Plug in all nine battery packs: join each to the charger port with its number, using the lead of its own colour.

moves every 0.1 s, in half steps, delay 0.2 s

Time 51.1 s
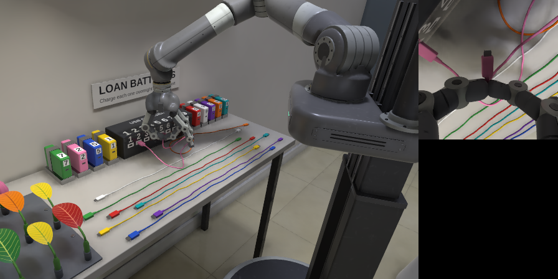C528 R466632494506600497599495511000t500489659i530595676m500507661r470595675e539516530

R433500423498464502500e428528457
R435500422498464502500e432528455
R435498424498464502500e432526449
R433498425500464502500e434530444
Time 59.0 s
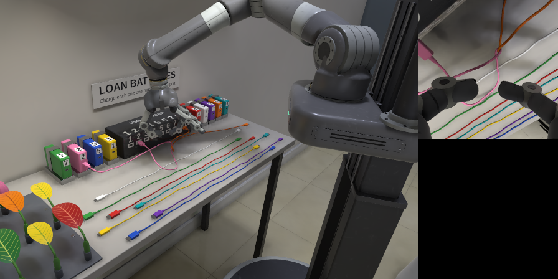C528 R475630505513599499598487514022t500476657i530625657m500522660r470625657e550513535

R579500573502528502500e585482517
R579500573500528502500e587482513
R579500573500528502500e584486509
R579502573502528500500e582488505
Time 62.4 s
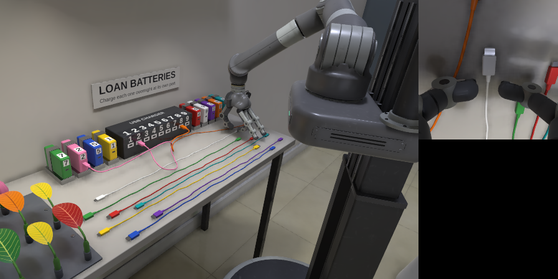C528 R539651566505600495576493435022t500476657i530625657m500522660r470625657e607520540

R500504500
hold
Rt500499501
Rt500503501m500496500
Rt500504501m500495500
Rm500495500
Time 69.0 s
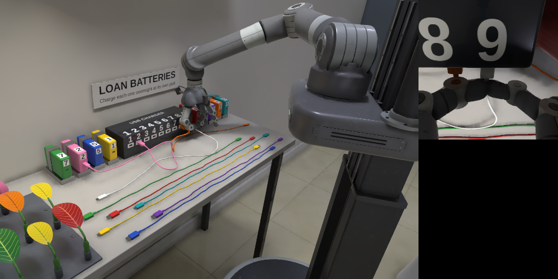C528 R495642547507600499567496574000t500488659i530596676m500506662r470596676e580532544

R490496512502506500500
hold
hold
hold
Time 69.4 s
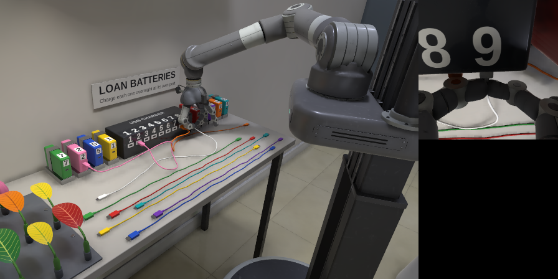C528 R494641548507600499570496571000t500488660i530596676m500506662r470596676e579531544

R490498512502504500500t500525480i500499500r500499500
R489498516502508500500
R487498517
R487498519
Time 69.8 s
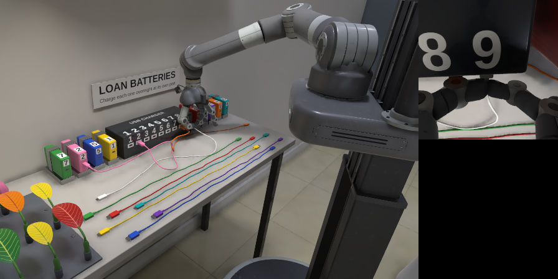C528 R494641548507600499572496570000t500488660i530595676m500506662r470595676e578531544

hold
hold
R492498512502500502500
R496500508502498502500
R500500504502498500500
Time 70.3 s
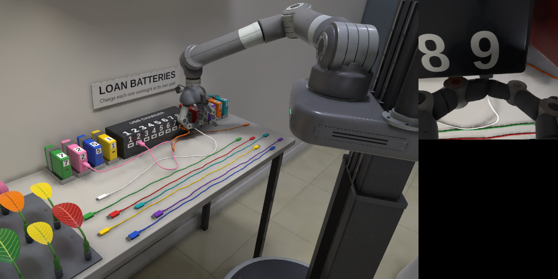C528 R494641548507600499572496570000t500488660i530595676m500506662r470595676e579531544

R502500500502498500500
hold
R502500500500500500500
hold
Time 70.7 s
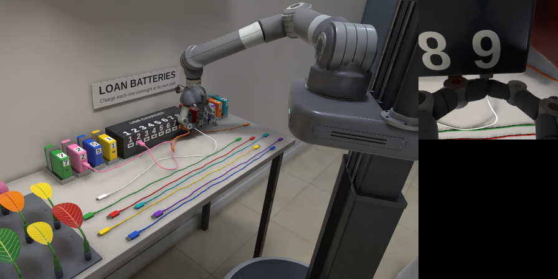C528 R494641548506600500570496571000t500488660i530595676m500506662r470595676e579531544

hold
R500500502t500522482i500503499m500466469r500503499
R498500502t500511490i500513493m500482484r500513493
Rt500497497i500522487m500503495r500521488
R500496502t500492499i500523485m500511498r500522486
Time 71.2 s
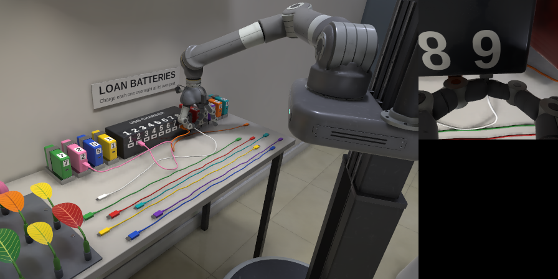C528 R494641548507600499570496571000t500488659i530599674m500506662r470599674e579531544

R504480498t500492500i500517487m500513499r500518487
R508462488500498500500t500492500i500510492m500510501e516478499
R507448468500492500500t500497500m500503501
R500446450500486500500
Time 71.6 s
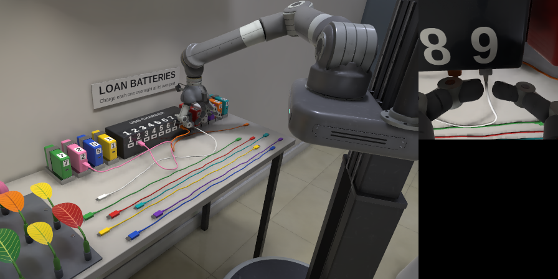C528 R495637547506600500569496572014t500480658i530623658m500518659r470623658e581528544

R477464429500474500500t500501500e480476497
R457488414500464498500e456500498
R448500408500460500500e442508496
R447500410502460500500e434506493
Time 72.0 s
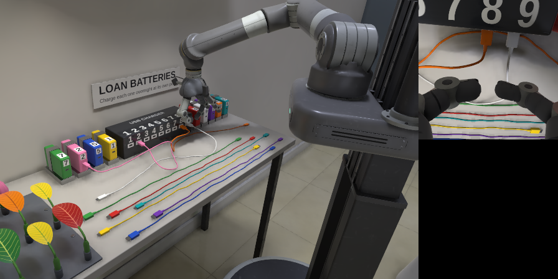C528 R492629535506600501558496581015t500480658i530625656m500518660r470625657e580522543

R449500410502460500500e434508491
R448500408500460502500e436512488
R449500410500462502500e431514485
R450500408500462502500e429512481
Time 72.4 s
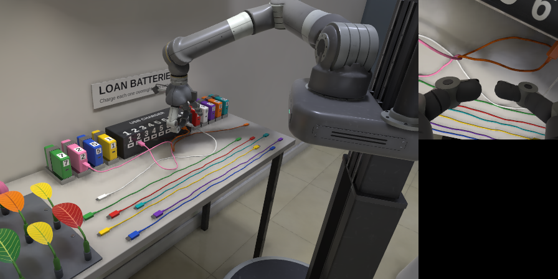C528 R479629513505600504527494596014t500480658i530625656m500518660r470625657e563525541

R448500408500460502500e427514477
R448500408500460502500e429518475
R449500410500460502500e429518471
R449500410500460502500e427520465
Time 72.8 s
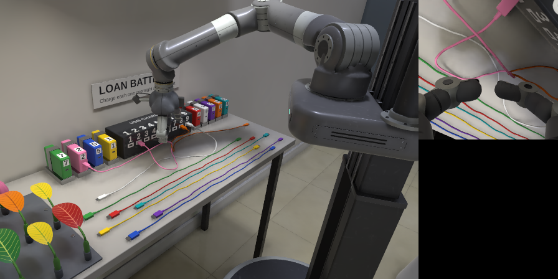C528 R468629492502600506497494600014t500480658i530625656m500518660r470625657e546528536

R448498408500462502500e431518463
R448500408500462502500e432516459
R448500408500460502500e430520453
R448498408498460502500e438522454
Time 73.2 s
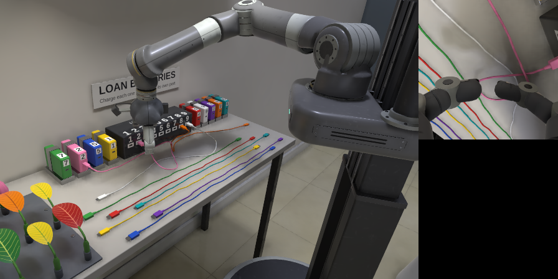C528 R458629474500600507471494595014t500480658i530625656m500518660r470625657e534531530

R449500410498462502500e438520450
R451504412500462502500
R453506416500462504500e446526444
R459514424498468504500e456536450
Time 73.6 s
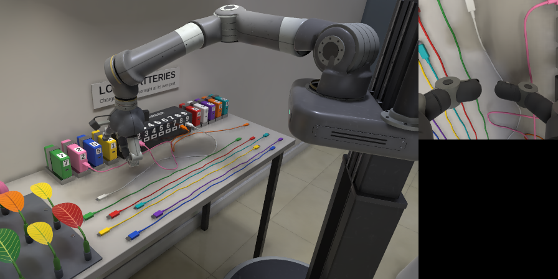C528 R445629452497600506440494580014t500480658i530625656m500518660r470625657e515536515

R474526451498480502500e471534463
R487534478500490502500e487530480
R496524496e500516498
Re500506500
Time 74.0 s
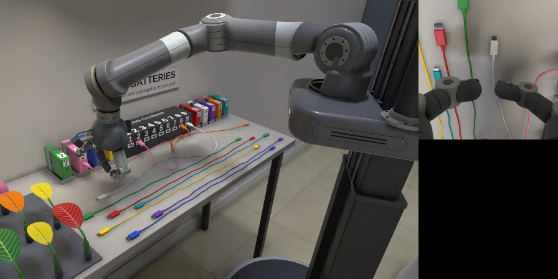C528 R439635440496600505427493568014t500480658i530625656m500518660r470625657e508543506

hold
hold
hold
hold
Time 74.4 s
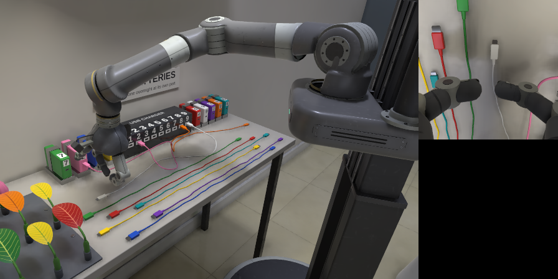C528 R438636440495600505427493568014t500480658i530625656m500518660r470625657e508543506

R498514502t500496500m500504500
R496530504498498500500
R494546504
R496554504e502538494
R498550502e502536494
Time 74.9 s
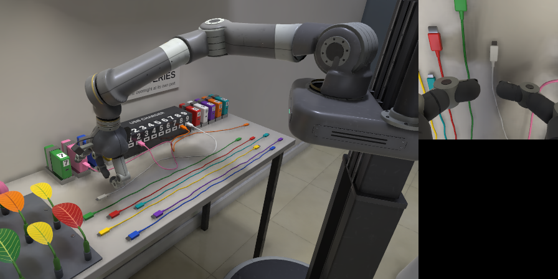C528 R438640441495600504427493568020t500477658i530625656m500521660r470625657e508547506

R500542502e502532494
R500532502
R500524500
R500512500
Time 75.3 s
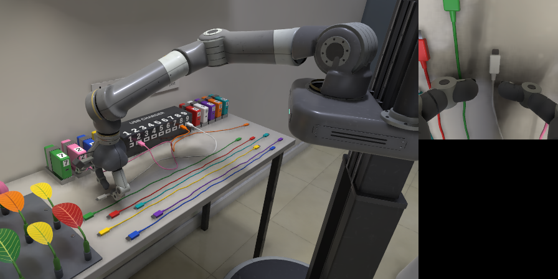C528 R437650441495600504427494568022t500476658i530625656m500522660r470625657e508553504

R500504500
hold
hold
Rt500506501m500495500
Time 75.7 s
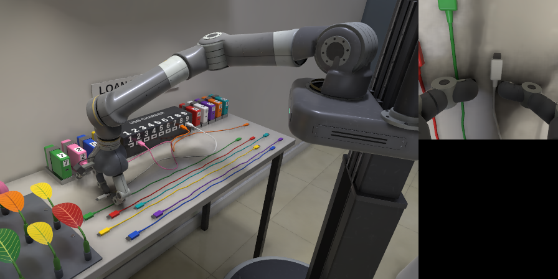C528 R437653441495600504427493568022t500476657i530625656m500522660r470625657e509555504

hold
Rm500495500
Rt500504500m500495500
Rt500503500m500495500
Rt500503500m500495500
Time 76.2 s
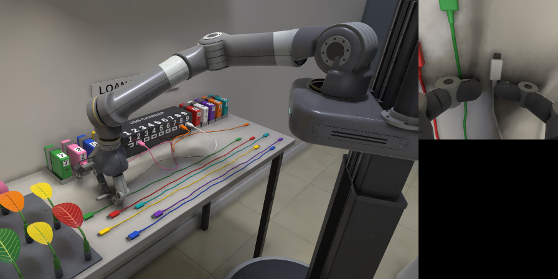C528 R437653441495600504427493568012t500481658i530625656m500517660r470625657e509555504

Rt500504500m500495500
Rt500504500m500495500
Rt500504500m500495500
Rt500504500m500494500
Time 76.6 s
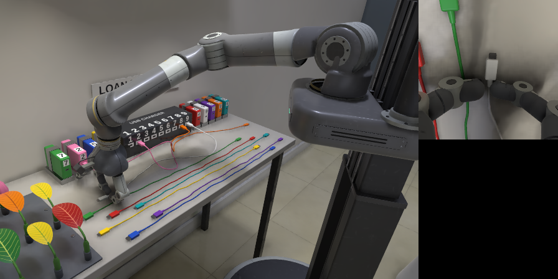C528 R437653441495600504427493568003t500485658i530625656m500511660r470625657e509555504

R500500500t500505500m500499500
R500488500t500503498i500499501m500494496r500499501
R500474500t500504497i500496503m500493496r500498502
R500454500i500495505m500491495r500497502
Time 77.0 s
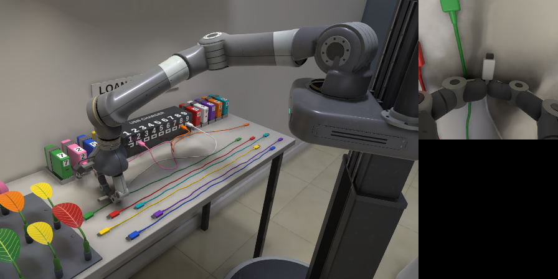C528 R437652441495600504427493568000t500488659i530625656m500508661r470625657e509554504

R504440498t500504497i500494505r500497503e500466510
R510436492t500505497i500493505m500491495r500496503e500466508
R515440485m500490494r500493505
R517452485t500506496i500494504m500489494
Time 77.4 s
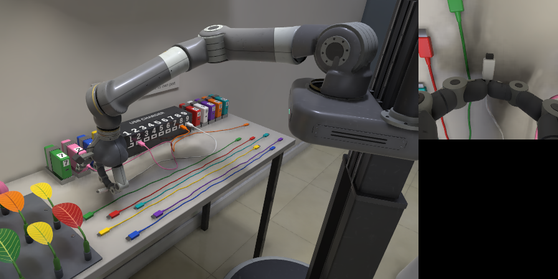C528 R437643441494600504427493568000t500487658i530620661m500508661r470621660e509549506

R516466487i500495504m500488493r500493505
R508482494t500507496r500494504
Ri500495504m500487492r500494504
Rt500508495i500494503r500494504
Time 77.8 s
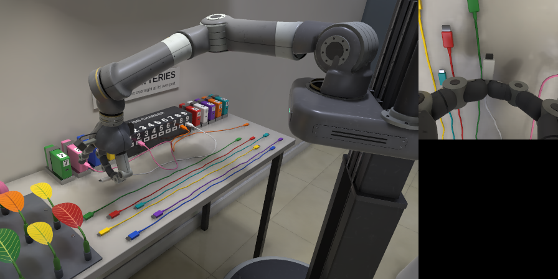C528 R441632438494600504427493568000t500487658i530612667m500508661r470613666e509540507

Rm500486491r500495503
R502500502t500509495i500496502m500485491r500495503
R513500518500506500500t500509494i500497502m500484490r500495503
R523500535500512500500t500510494i500496503e525496531
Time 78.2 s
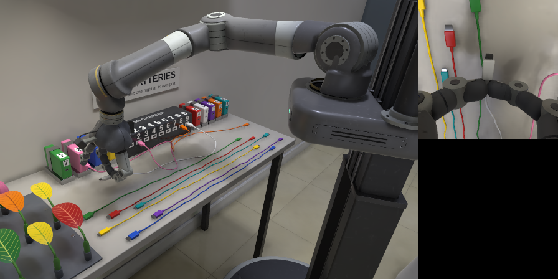C528 R441632438495600504427493568000t500487658i530605670m500508661r470606670e509540507

R536498559500520498500i500496502m500483489r500496502e540496545
R549500574500526498500t500511493i500496502r500496502e550486554
R555500584500530498500i500497502m500482488e560478560
R559502586500532498500t500512492i500499501m500481487e564484560
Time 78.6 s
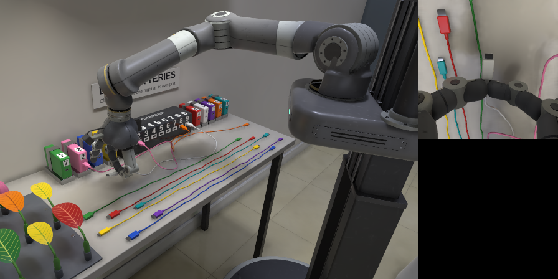C528 R447632447496600505435493576000t500487659i530601673m500507661r470601673e517538516

R557498588500532498500i500501500m500480487r500501500e570482557
R559500590500532498500t500513492i500502498m500480486r500503499e572482549
R559502590502532496500i500504498m500479485r500504498e578482549
R559500590502530496500t500514491i500504497m500478485r500504498e576482541
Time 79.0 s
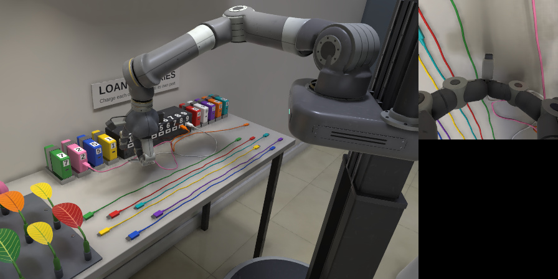C528 R460632467497600505455494589000t500487659i530600674m500507661r470600674e533534529

R559500588500530498500i500504498m500478484r500503498e582482539
R557500586500532498500t500515490m500477483e583482535
R557500588500532498500i500498501m500477484r500498501e579484527
R559500588500532498500i500494503m500475482r500495502e585484525
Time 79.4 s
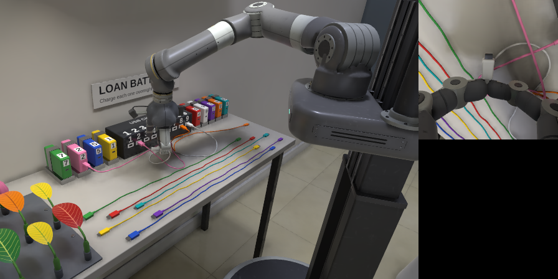C528 R473632486500600506478494597000t500488659i530605671m500507661r470604672e551531538

R559500588500532498500i500494503m500477483r500494503e581486519
R559500588500532498500t500512492i500493503m500480487r500494503e577488513
R557500588500532498500r500495502e580490511
R559500588500530498500i500496502r500496502e574490505
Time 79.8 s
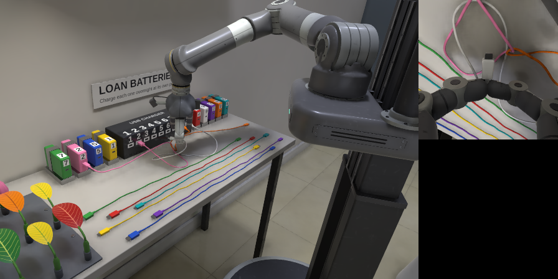C528 R487632506502600505502495600000t500488659i530600674m500507661r470600674e570528543

R559500588500530498500e574490503
R557500588500532498500e568488499
R557500588500532498500e568492497
R559500588500532498500e564496496
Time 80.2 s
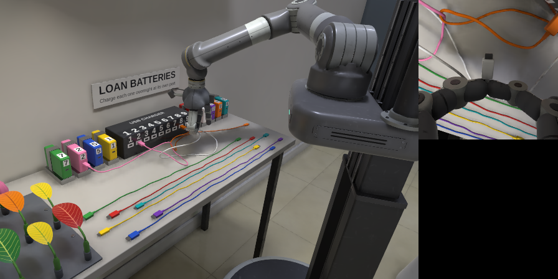C528 R500632525504600504526495596000t500487659i530595676m500507661r470595676e588526544

R559500588500532498500e558496494
R557502588500530498500e552494492
R555502586500530498500e542498492
R549506584500530498500e536500493
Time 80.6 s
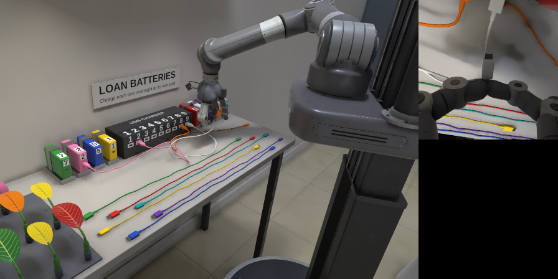C528 R513633545506600501549496587000t500487659i530595676m500507661r470595676e601525542

R529524575500522500500e510520500
R504538560502514500500e492532504
R488540541502508500500t500514491m500479485
R483534523t500516489m500475482
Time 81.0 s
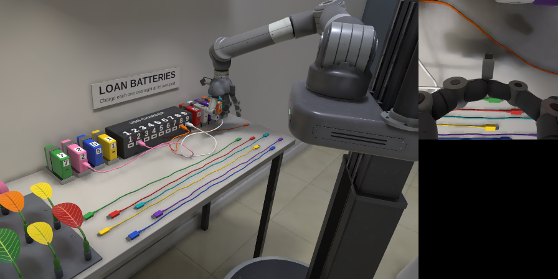C528 R521636562507600499565496576000t500487659i530595676m500507661r470595676e604529542

R486518509t500518488m500472479
Ri500499500r500499500
Rt500516489i500498501m500475482r500498501
R500498500500500500500t500513492i500498501m500480486r500498501
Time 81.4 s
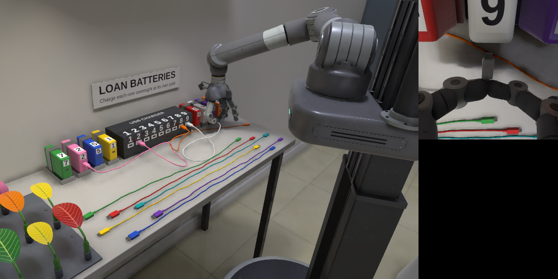C528 R518642567507600499567496574000t500488659i530595676m500507662r470595676e601533543

R500500500
Ri500501500r500501500
R498500500
R492498506
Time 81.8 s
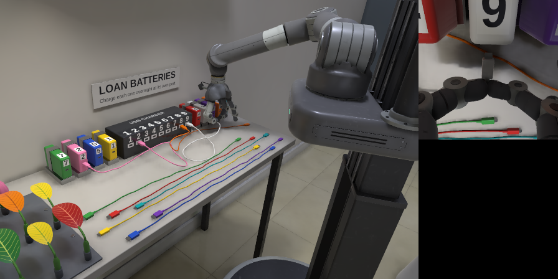C528 R518642567507600500567496574000t500488659i530593677m500507662r470593677e601533543

R486498513
R486498513
R488498508
R490500508
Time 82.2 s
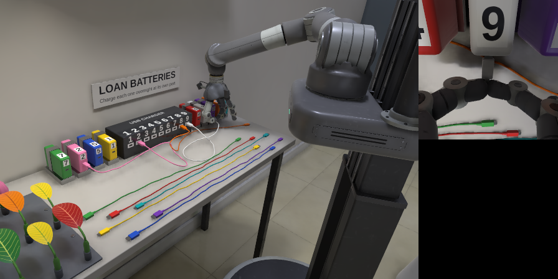C528 R516642569507600499567496574000t500488659i530594677m500507662r470594677e598533543

R490500508
R492500508500502500500
R492498508500504500500
R490496510502506500500t500515490m500476483r500500499e496504500
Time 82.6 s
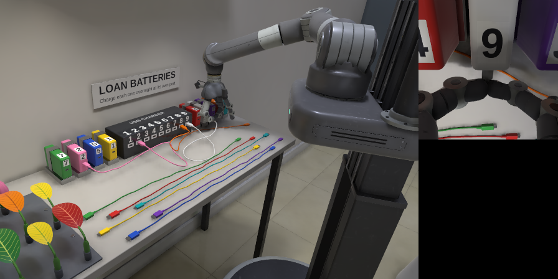C528 R514642570507600499567496574000t500488659i530594677m500507662r470594677e596533544

R489496514502508500500t500517488m500473480
Rt500519486m500470476
Rt500522484i500501499m500467472
Rt500524482m500465469
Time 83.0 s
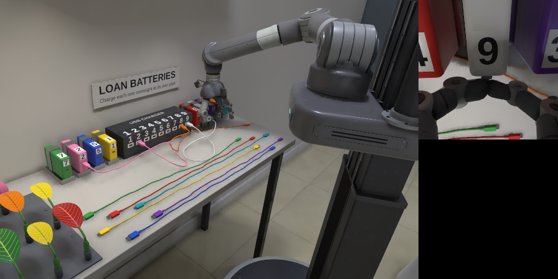C528 R513641571507600499570495571000t500488659i530594677m500507662r470594676e595534544

Rt500525481m500463467
R494498510500502500500
R492498512500506500500
R490498512500508500500
R489498514
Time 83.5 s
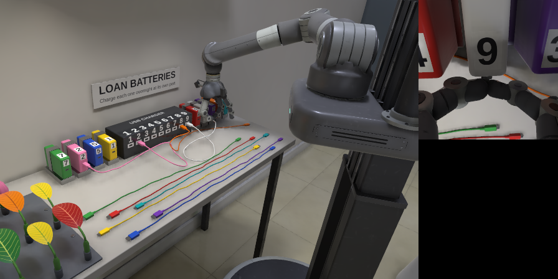C528 R513641571507600499571496570000t500488659i530594676m500507662r470594676e595534544

hold
hold
R491498514
R494498510502500502500
R498498506502498502500
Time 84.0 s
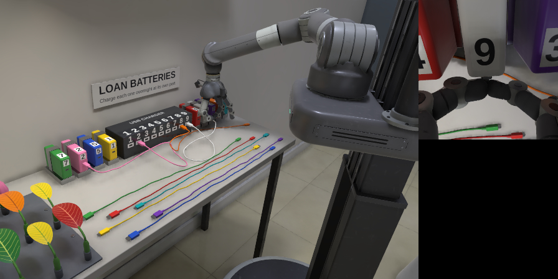C528 R513641571507600499572496569000t500488659i530595676m500507662r470594676e594534544

R500498502500496500500
R504500498
hold
R504500500
